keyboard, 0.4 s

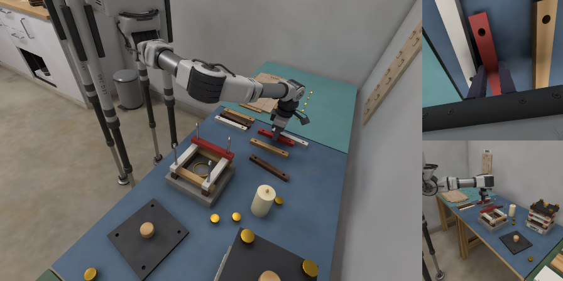R 319 593 672, 0 100 1, -51 1 -86, 21. Base. Camera 613, 4 69 73, 100 -6 0

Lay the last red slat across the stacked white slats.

> a24 r66 s18 x8
